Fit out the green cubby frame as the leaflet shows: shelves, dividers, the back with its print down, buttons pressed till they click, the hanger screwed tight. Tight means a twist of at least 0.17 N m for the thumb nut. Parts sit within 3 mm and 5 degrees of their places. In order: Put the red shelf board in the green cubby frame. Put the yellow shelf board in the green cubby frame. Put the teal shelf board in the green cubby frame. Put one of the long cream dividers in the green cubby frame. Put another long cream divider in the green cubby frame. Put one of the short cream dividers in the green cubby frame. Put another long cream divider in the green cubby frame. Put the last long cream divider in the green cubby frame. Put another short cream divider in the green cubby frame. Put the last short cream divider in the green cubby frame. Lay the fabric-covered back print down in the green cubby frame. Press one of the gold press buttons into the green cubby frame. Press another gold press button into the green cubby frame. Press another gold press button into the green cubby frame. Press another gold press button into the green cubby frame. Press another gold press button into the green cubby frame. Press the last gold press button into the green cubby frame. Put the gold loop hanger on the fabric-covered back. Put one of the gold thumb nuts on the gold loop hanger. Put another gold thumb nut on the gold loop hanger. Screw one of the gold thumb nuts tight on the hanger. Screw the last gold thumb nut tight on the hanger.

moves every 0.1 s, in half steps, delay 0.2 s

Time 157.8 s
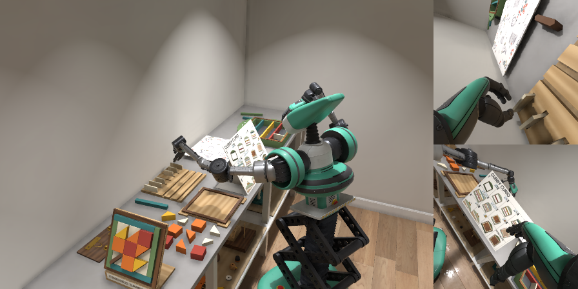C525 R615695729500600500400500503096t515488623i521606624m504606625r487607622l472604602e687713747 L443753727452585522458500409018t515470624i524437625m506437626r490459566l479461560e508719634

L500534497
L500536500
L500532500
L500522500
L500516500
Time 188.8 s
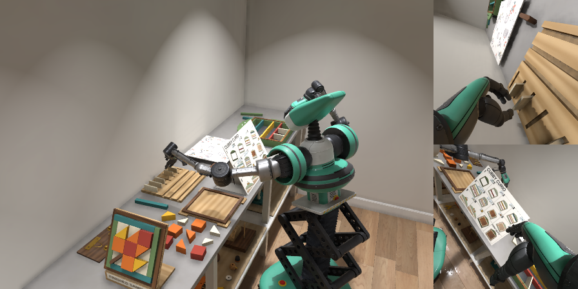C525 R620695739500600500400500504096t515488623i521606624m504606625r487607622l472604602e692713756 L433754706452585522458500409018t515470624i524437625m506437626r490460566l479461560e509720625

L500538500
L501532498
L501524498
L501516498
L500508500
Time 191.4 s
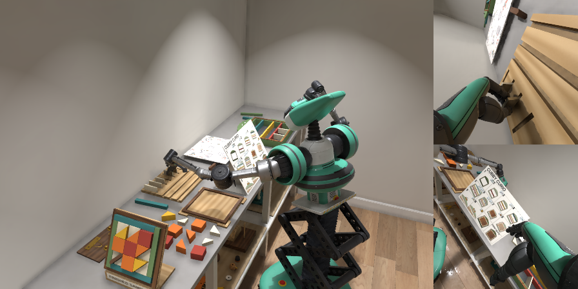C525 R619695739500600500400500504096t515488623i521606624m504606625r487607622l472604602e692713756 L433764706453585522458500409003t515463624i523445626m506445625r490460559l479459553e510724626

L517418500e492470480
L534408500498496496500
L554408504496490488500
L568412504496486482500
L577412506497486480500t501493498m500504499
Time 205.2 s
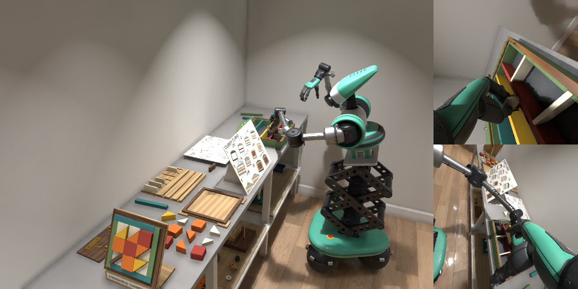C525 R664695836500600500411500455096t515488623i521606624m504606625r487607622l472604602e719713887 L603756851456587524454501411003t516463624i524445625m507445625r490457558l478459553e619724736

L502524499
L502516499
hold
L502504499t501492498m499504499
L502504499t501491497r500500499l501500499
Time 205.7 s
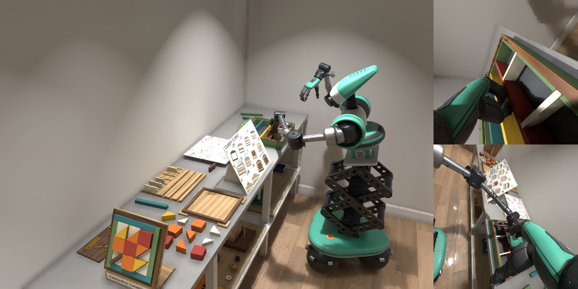C525 R664695836500600500411500455096t515488623i521606624m504606625r487607622l472604602e719713887 L603763851456587524454501411003t516463624i524445625m507445625r490457558l478459553e620727736

Li499504499r500500498
hold
L500500500500500500500l500499499
L500498500
hold
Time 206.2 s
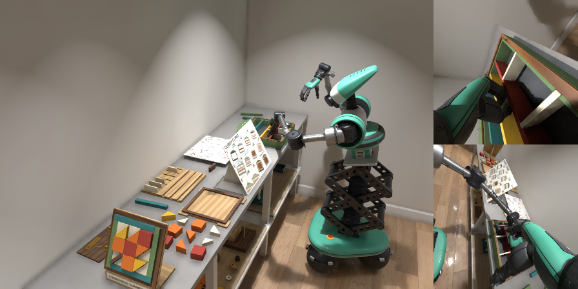C525 R664695836500600500411500455096t515488623i521606624m504606625r487607622l472604602e719713887 L603763851456587524454501411003t515463624i524445625m506445626r490458557l479459552e620727736

hold
Lt501495499i500502499m500503499
L502502499t500499500i500501500m500501500
Lt500501500i500499500m500499500
L502504499t500501500i500498500m500498500
Lt500502500i500497500m500497500
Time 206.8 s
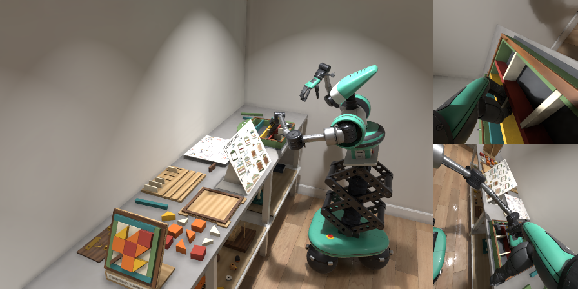C525 R664695836500600500411500455096t515488623i521606624m504606625r487607622l472604602e719713887 L603763851456587524454501411004t515464624i524444626m506445626r490457557l478458551e620727736

Lt500502500i500496500m500497500
Lt500505500i500492500m500493500r500501502l500501502
Lt500503500i500491500m500495499
Lt500502500i501492500r500502506l501502505
Lt500501500i501495500r500500504l500501504
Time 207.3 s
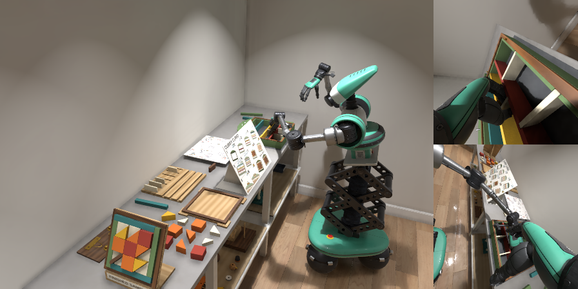C525 R664695836500600500411500455096t515488623i521606624m504606625r487607622l472604602e719713887 L603763851456587524455501411014t515468624i523440625m506438626r490458558l478459552e620727736

Lr500501503l500500503
L503498501i501498501r500500502l500500502
Lr500500502
Li501499501r500500502l500500502
L504498500i501500500r500500502
L504496500
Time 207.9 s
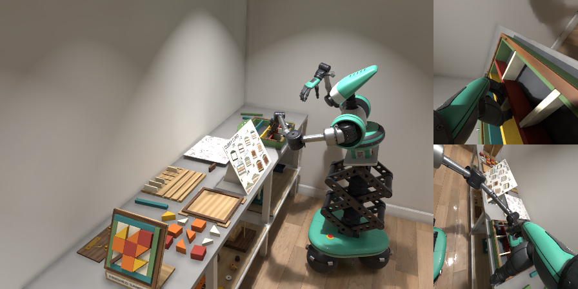C525 R664695836500600500411500455096t515488623i521606624m504606625r487607622l472604602e719713887 L603763851456587524455501411019t515469624i524434625m506437625r490459564l478460558e620727736

L504488498i501501500r500500501l501501501
L504472498
L501452493i500501500
L495434480500498500500
L490424460500492496500i499501500
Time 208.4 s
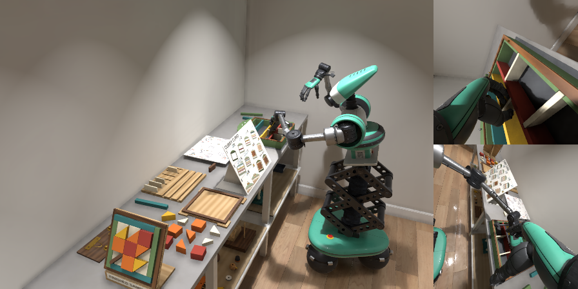C525 R664695836500600500411500455096t515488623i521606624m504606625r487607622l472604602e719713887 L603760851456587524454501411018t515470624i525435626m506437625r490460566l479461560e620726736

L483422437499480489500
L480426421498472483500
L477428411500468482500e483470433
L478430408498470483500e487468431
L478430408498470483500e492470433
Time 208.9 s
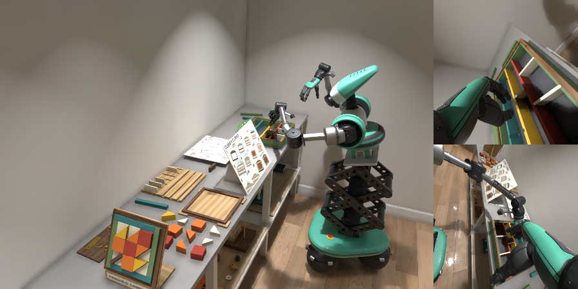C525 R664695836500600500411500455096t515488623i521606624m504606625r487607622l472604602e719713887 L600741837460590518468505405018t515470624i524436626m506437625r490460566l479461560e616720727

L478432408498470483500e496472436
L475430407498470483500
L475430407498472483500
L475430407498472483500
L476430409498470483500
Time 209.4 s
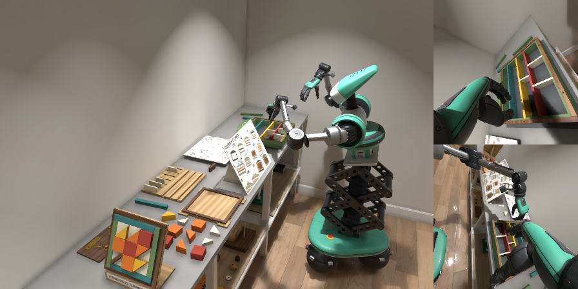C525 R664695836500600500411500455096t515488623i521606624m504606625r487607622l472604602e719713887 L595724813470595509494507400018t515470624i524436626m506437625r490460566l479461560e614713710

L476430409498470483500
L477430407498470483500
L477430407498470483500
L475430407498470483500e513466458
L476430407498472483500e513464463
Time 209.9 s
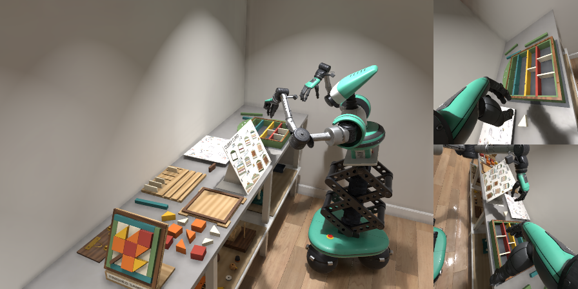C525 R664695836500600500411500455096t515488623i521606624m504606625r487607622l472604602e719713887 L590707790482598503520507402018t515470624i524436626m506437625r490460566l479461560e616706697

L476430409499472485500e513470467
L478434413499472485500e511472477
L481442423499476485500e511472481
L486456443499482489500
L492474464499488494500
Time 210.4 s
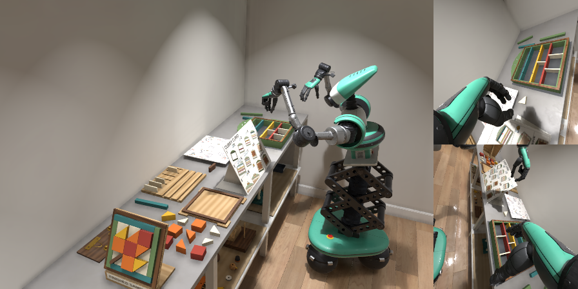C525 R664695836500600500411500455096t515488623i521606624m504606625r487607622l472604602e718713887 L584690767496600500544502410018t515470624i524436626m506437625r490460566l479461560e619699688

L497488484
hold
hold
hold
hold
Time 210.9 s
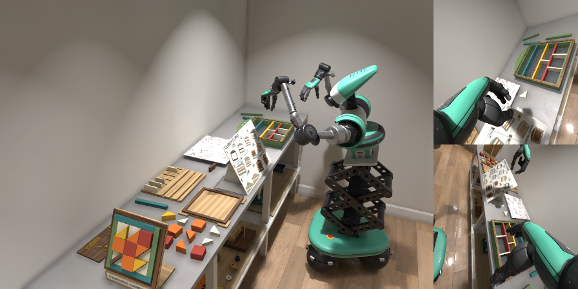C525 R664695836500600500411500455096t515488623i521606624m504606625r487607622l472604602e719713887 L583685760500600500551500414018t515470624i524436626m506437625r490460566l479461560e621696686

B500504498
B501512495
L499500498 B502523491
B502534487
B503544483
B504552479
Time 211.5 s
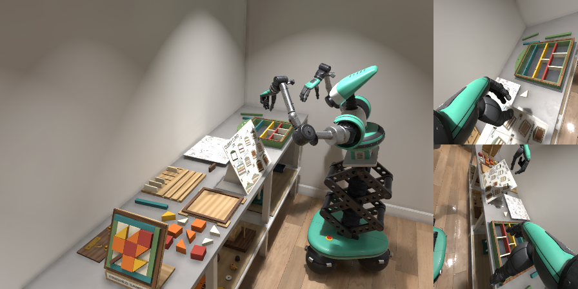C525 R663695833500600499410500457096t515488623i521606624m504606625r487607622l472604602e718713883 L581685759500600500549500413018t515470624i524436626m506437625r490460566l479461560e618696683

B505558476
B505563474
B505567473
B506569472
B506569472
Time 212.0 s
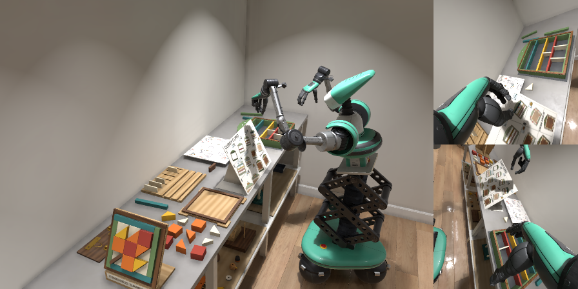C525 R654695813500600500407500464096t515488623i521606624m504606625r487607622l472604602e714713860 L566685745500600500542500409018t515470624i524436626m506437625r490460566l479461560e599696669

B506567473
B505563474
B504557476
B503550479
B503542483
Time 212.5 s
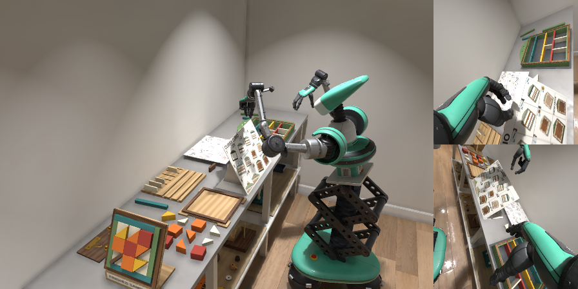C525 R642695790500600500404500473096t515488623i521606624m504606625r487607622l472604602e707713832 L548685731500600500533500406018t515470624i524436626m506437625r490460566l479461560e573696652

B503532487
B502522492
B500511496
B499506497
B498509496
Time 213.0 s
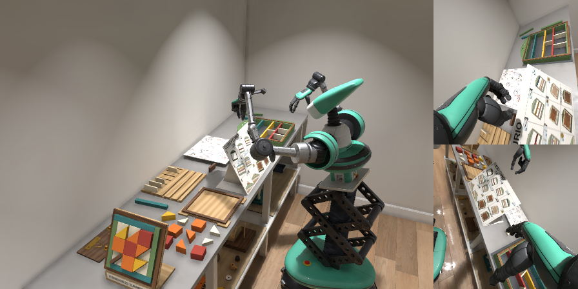C525 R635695779500600500403500478096t515488623i521606624m504606625r487607622l472604602e701713816 L538685725500600500529500404018t515470624i524436626m506437625r490460566l479461560e558696644

B497518492
B495527489
B493535486
B492542483
B492548479
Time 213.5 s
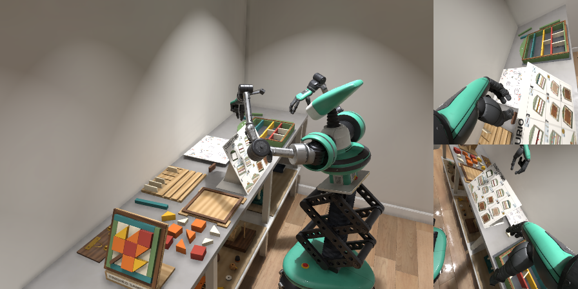C525 R634695774500600500402500480096t515488623i521606624m504606625r487607622l472604602e700713809 L536685722500600500526500403018t515470624i524436626m506437625r490460566l479461560e553696640

B491553477
B490557476
B489560475
B490562474
B489561474
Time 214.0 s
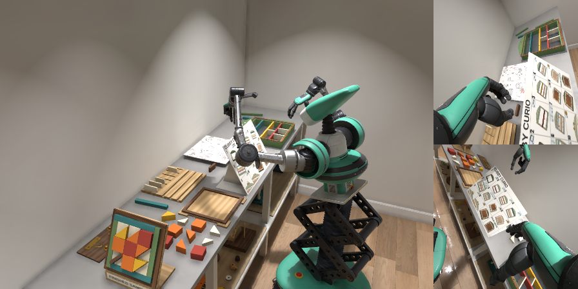C525 R628695754500600500401500488096t515488623i521606624m504606625r487607622l472604602e697713785 L526685710500600500519500402018t515470624i524436626m506437625r490460566l479461560e538696628

B490560475
B490557476
B491553477
B491547480
B493541483
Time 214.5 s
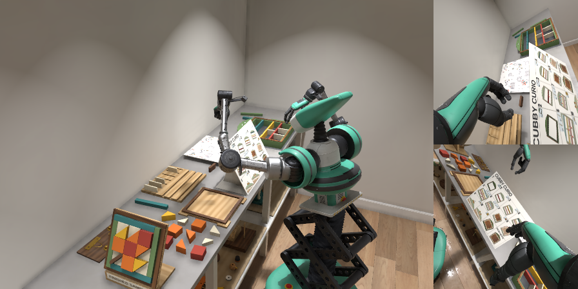C525 R618695731500600500400500497096t515488623i521606624m504606625r487607622l472604602e689713757 L513685696500600500510500400018t515470624i524436626m506437625r490460566l479461560e517696614

B494534486
B495526489
B496517492
B498509496
hold
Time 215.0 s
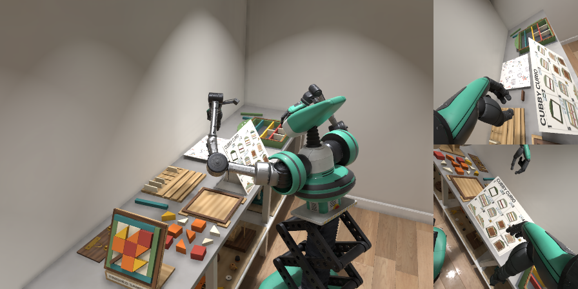C525 R611695718500600500400500502096t515488623i521606624m504606625r487607622l472604602e684713739 L504685689500600500505500400018t515470624i524436626m506437625r490460566l479461560e504696606

hold
hold
hold
hold
L490506497500502503500
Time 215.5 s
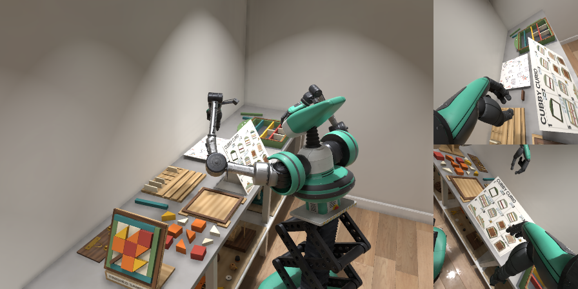C525 R611695718500600500400500502096t515488623i521606624m504606625r487607622l472604602e683713736 L504685689500600500504500400018t515470624i524436626m506437625r490460566l479461560e502696605

L475518497501504506500
L453534493501508508500
L437546488502510511500
L423556486505512514500
L416560486504512515500
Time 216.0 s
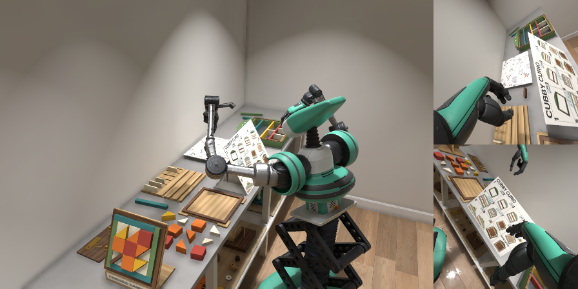C525 R611695718500600500400500502096t515488623i521606624m504606625r487607622l472604602e683713736 L497690688496600501500501400018t515470624i524436626m506437625r490460566l479461560e502698603

L413562486503514517500
L415560487503514517500
L415562487505514516500
L415562487505512516500
L415562484504512518500e502514477
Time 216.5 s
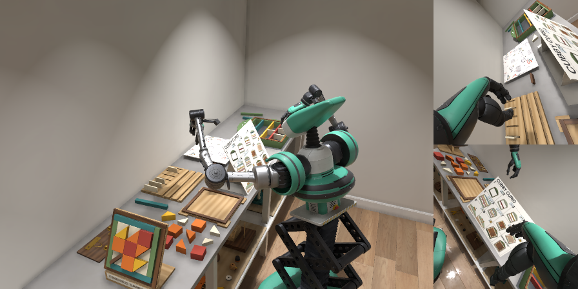C525 R611695718500600500400500502096t515488623i521606624m504606625r487607622l472604602e683713736 L476705685483598505488503401018t515470624i524436626m506437625r490460566l479461560e501705595

L416560486503514517500e503510482
L416560486503514517500e503514490
L415562487504514515500
L415564487505514516500
L413562486504514518500
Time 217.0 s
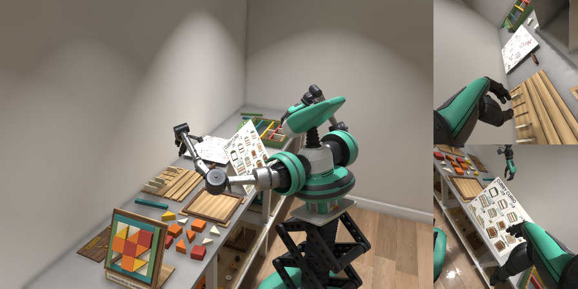C525 R611695718500600500400500502096t515488623i521606624m504606625r487607622l472604602e683713736 L454721681470595510476503403018t515470624i524436626m506437625r490460566l479461560e502709590

L413562486504512518500
L415562487504514518500
L418562487503516520500
L422564488503516520500
L437564491504510515500
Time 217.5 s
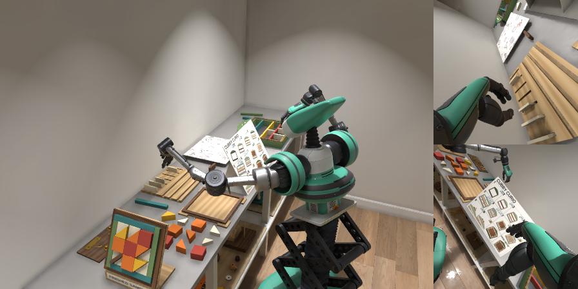C525 R611695718500600500400500502096t515488623i521606624m504606625r487607622l472604602e683713736 L431737678459589518464502407018t515470624i524436626m506437625r490460566l479461560e502713595

L455562494
L475550497
L491534498
L498516499
hold
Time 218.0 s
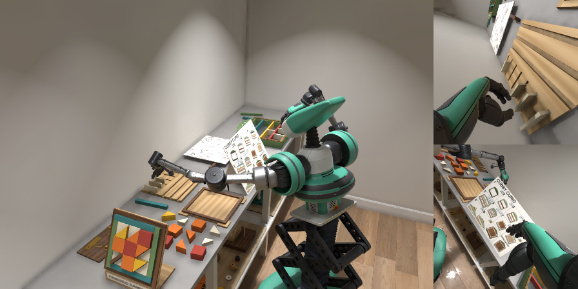C525 R611695718500600500400500502096t515488623i521606624m504606625r487607622l472604602e683713736 L419752676453585522458501409018t515470624i524436626m506437625r490460566l479461560e502715607

hold
hold
hold
L500508500
L502518501
L502530501
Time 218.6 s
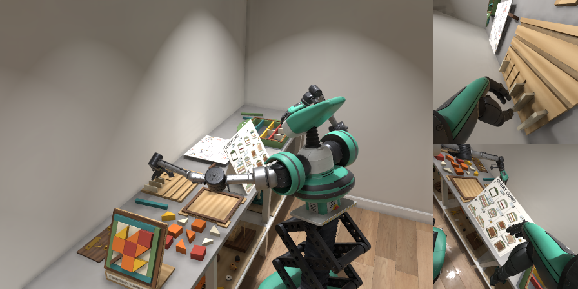C525 R611695718500600500400500502096t515488623i521606624m504606625r487607622l472604602e683713736 L419753676453585522458500409018t515470624i524436626m506437625r490460566l479461560e502716607

L502536501
L500538500
L500532500
L500524500
L500516500
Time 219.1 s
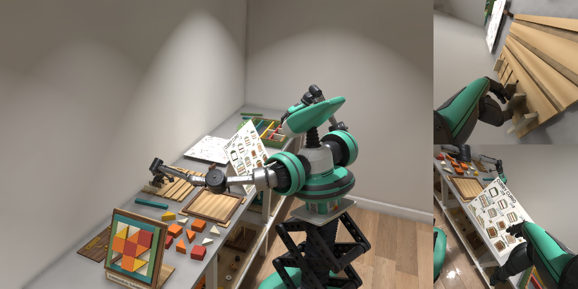C525 R611695718500600500400500502096t515488623i521606624m504606625r487607622l472604602e683713736 L419762676453585522458500409018t515470624i524436626m506437625r490460566l479461560e503719607

hold
hold
hold
Lt500495500i500505500m500505500
hold
Lt500495500i500506500m500505500
